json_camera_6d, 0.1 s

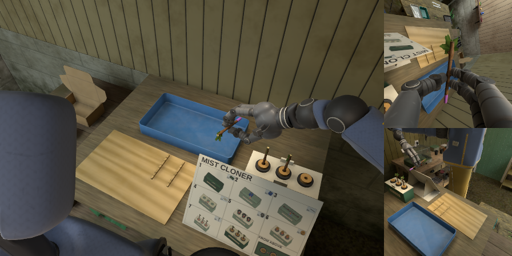R 129 -6 925, -66 11 74, -37 -91 -19, 3, tips 0 -13 176, 15 14 177, -15 12 178. Base. Camera 1068, -1 -68 -74
{"arm": {"position": [0.129, -0.006, 0.925], "rotation": [-0.650, 0.402, -0.645, -0.369, -0.909, -0.194], "gripper": 0.003, "thumb": [0.000, -0.013, 0.176], "index": [0.015, 0.014, 0.177], "middle": [-0.015, 0.012, 0.178]}, "base": [0.000, 0.000, 0.000]}

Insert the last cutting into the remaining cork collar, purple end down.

{"arm": {"position": [0.171, -0.001, 0.921], "rotation": [-0.679, 0.257, -0.688, -0.228, -0.964, -0.136], "gripper": 0.000, "thumb": [0.000, -0.001, 0.171], "index": [0.015, 0.007, 0.175], "middle": [-0.015, 0.002, 0.174]}, "base": [0.000, 0.000, -0.001]}
